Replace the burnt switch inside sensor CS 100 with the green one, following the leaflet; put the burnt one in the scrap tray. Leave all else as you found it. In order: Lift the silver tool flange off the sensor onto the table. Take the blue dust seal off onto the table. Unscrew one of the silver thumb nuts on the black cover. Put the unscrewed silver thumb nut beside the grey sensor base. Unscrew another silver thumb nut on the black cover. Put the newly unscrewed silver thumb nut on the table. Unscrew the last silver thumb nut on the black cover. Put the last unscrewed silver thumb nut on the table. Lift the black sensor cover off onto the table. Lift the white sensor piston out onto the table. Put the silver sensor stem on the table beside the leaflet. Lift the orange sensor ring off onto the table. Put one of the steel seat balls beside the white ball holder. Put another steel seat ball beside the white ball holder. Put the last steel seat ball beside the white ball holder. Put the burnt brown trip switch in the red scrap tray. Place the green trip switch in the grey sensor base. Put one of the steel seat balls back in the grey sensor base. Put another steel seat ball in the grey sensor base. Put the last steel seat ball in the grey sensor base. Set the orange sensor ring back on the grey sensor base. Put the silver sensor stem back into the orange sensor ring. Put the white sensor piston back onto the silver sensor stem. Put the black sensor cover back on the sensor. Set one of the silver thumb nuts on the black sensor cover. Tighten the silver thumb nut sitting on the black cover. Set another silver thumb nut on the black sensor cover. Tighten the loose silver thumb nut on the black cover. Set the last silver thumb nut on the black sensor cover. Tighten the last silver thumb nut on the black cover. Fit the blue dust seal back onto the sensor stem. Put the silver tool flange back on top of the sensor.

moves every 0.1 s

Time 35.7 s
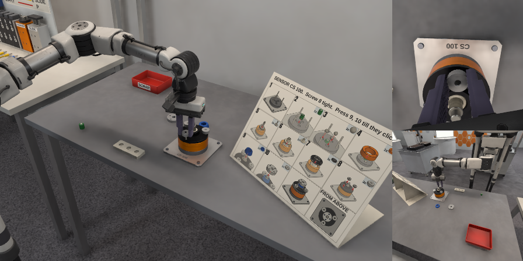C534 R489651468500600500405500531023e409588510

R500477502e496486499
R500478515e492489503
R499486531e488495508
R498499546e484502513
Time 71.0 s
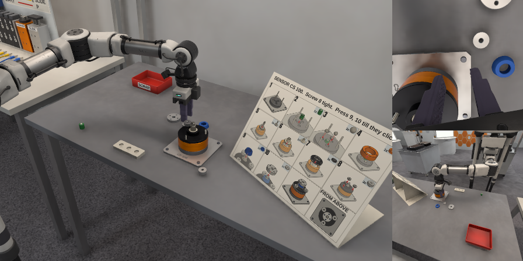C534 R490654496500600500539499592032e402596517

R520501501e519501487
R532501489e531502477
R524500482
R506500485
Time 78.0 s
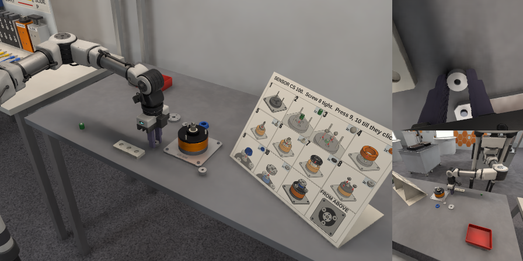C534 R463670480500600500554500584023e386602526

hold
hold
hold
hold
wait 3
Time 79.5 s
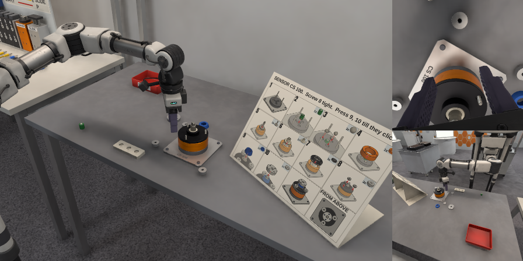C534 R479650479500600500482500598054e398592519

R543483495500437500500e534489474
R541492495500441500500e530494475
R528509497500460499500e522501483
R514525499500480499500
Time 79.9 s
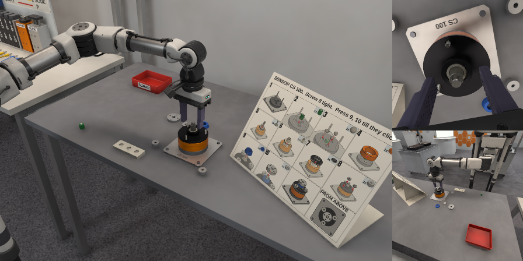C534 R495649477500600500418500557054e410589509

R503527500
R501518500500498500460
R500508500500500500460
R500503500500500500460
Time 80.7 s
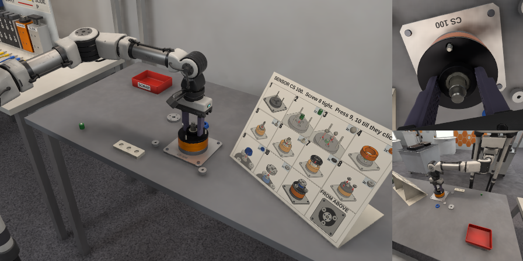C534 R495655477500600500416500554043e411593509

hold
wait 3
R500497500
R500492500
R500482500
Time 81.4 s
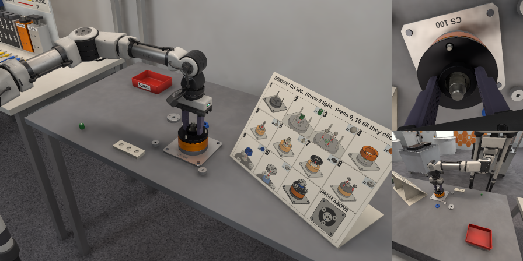C534 R495653477500600500416500555043e411592509

R500473500
R500461500e499479496
R498455501e497476496
R486459505e487476504
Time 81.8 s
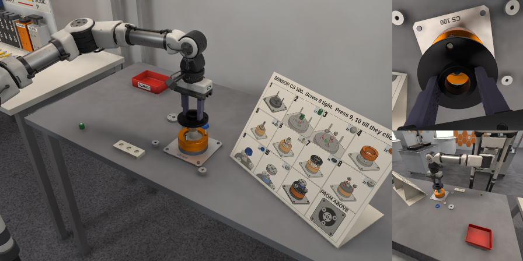C534 R495638477500600500416500555043e410585508

R471474511
R457493517
R450509520
R447520520e452505530
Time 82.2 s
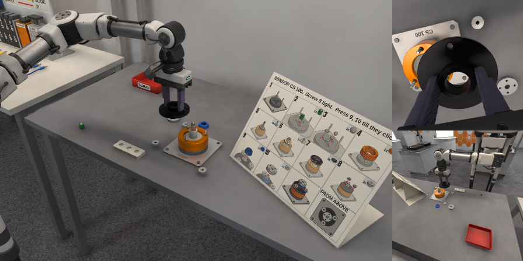C534 R477636484500600500416500554043e397582517

R448525520e451505526
R450529519
R452533519
R455536517
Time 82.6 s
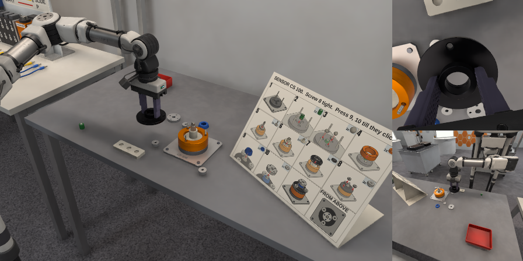C534 R458648491500600500416500554043e377586527

R459539516e460516513
R467540512e468514509
R477539509
R488532504
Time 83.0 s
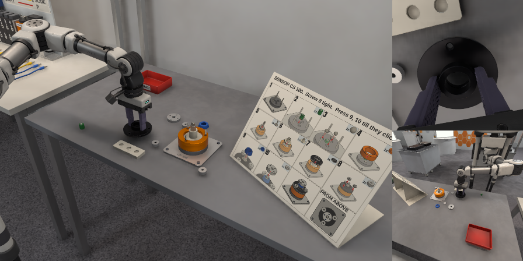C534 R446663495500600500416500554043e364593531

R496523502
R499512500
R500506500
hold
hold
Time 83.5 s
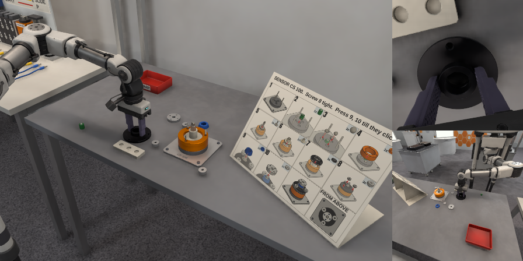C534 R445669496500600500416500555043e363597532

R500500500
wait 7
R500499500500500500515
R500500500500500500511
hold
hold
hold
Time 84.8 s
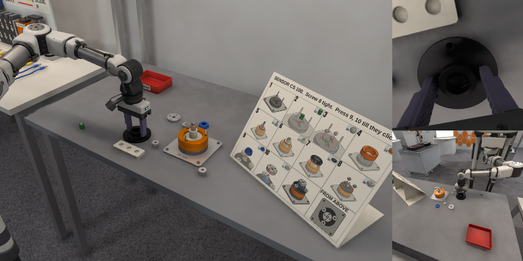C534 R445669496500600500416500555054e363597532

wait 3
R500494500
R501487500
R504474499
R509465497500500500485
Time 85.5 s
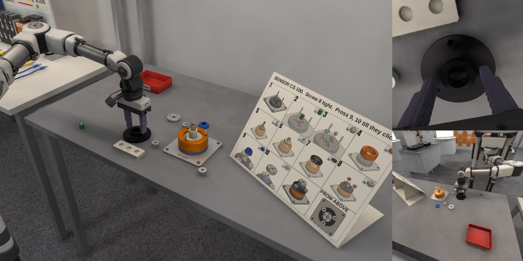C534 R445666496500600500416500555054e363595531

R520462492e519480494
R531466487
R540470484
R544474482
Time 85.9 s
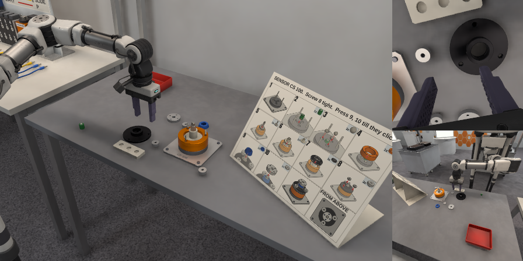C534 R454651492499600500416500555054e374588528

R546477482e545490482
R547480482e545490479
R548483482e544493477
R548486481e543496475
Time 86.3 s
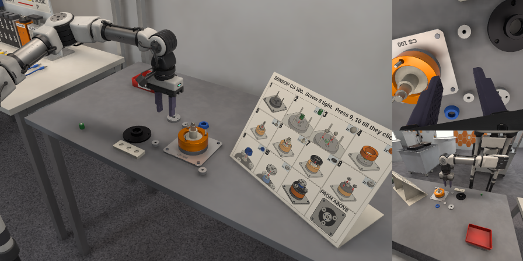C534 R476641484499600500416500554039e393585520

R549490481e543499472
R547496482e541503471
R535516487e529512480
R520535493e516518491
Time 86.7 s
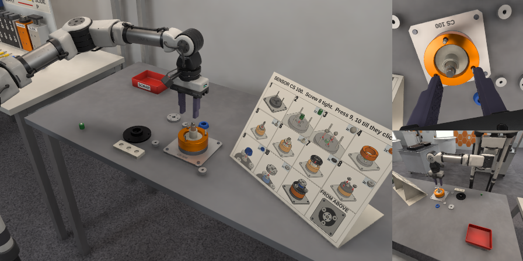C534 R493640477499600500416499555039e409586509

R507543499e506520500
R502537501
R500526500
R500515500
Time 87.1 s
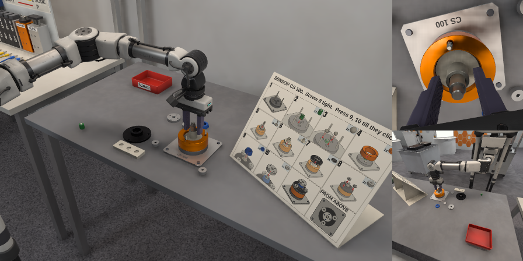C534 R495655477499600500416500554039e411593509

R500507500
hold
hold
R500500500500500500479
hold
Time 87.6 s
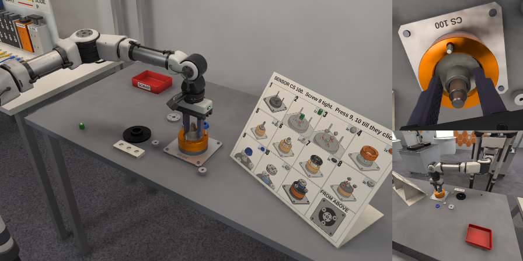C534 R495657477500600500416500555039e411594509

hold
hold
hold
hold
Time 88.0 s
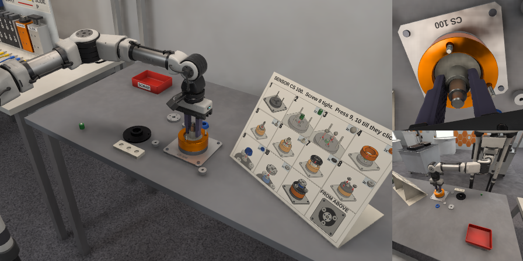C534 R495657477500600500416500555027e411594509

hold
hold
R500497500
R500492500
R500484500
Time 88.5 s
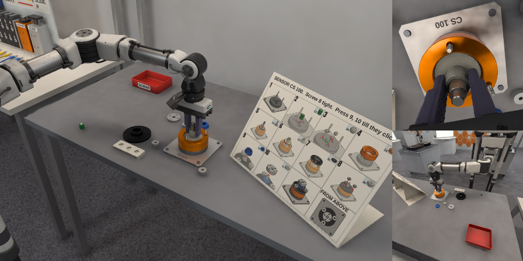C534 R495656477500600500416500555027e411594509

R499476500
R500465500e498481497
R500457501e497477496
R499451501e497475495
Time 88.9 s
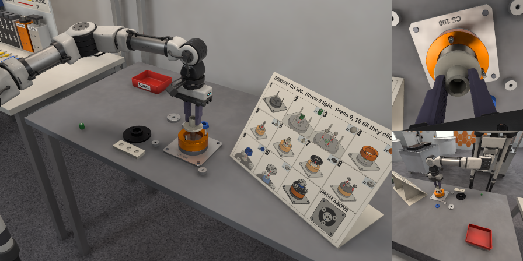C534 R495643477500600500416500555027e411587508

R494453504e494477498
R482474515e481486511
R469498528e468497524
R463518534e460507531
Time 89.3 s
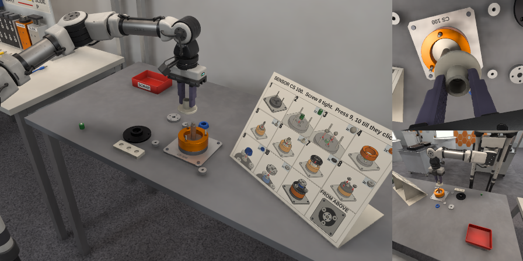C534 R489632482500600500416500554027e404581512

R463525533e461512529
R466530530e463513525
R468535528e466514521
R473540524
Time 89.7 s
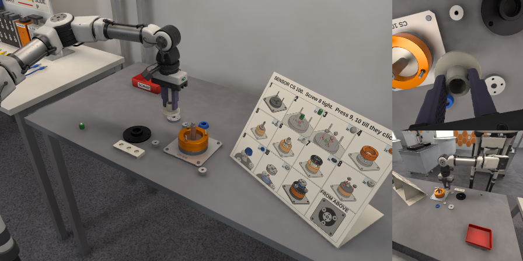C534 R475643495500600500416500555027e389586523

R479545519
R488545511
R495542504e497519504
R499532500
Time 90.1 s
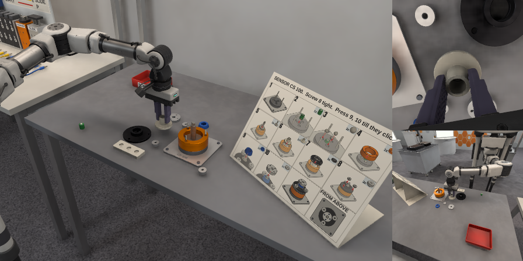C534 R469661500500600500416500555027e383595527

R500522500
R500512500
R501506500
hold
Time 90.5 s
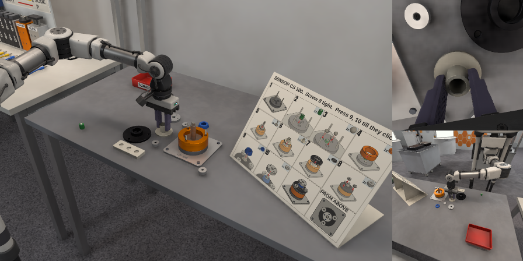C534 R469667500500600500416500555027e383598527

hold
R500500500
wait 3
R500500500500500500515
R500500500500500500512
hold
hold
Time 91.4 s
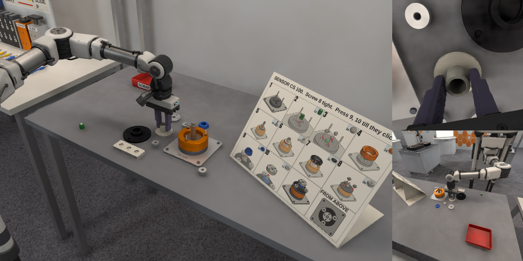C534 R469667500500600500416500555037e383598527

hold
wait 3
R500494500
R500486500
R501473499
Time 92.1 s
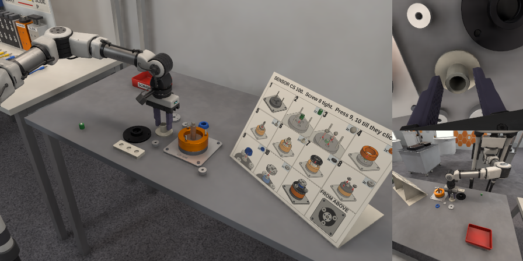C534 R469665500500600500416500555039e383597527

R504463496500500500492e501481497
R513459488e512479492
R523461479e525480486
R531467472e534484481
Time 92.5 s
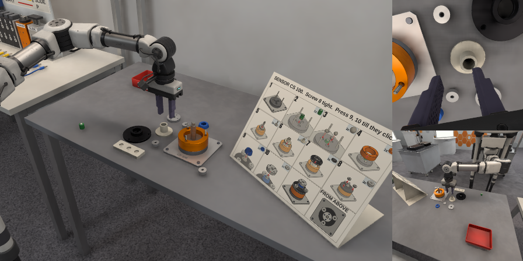C534 R472651497500600500416500555037e388590524

R535472469e538487477
R537478467e540491474
R538484467e539494472
R533500471
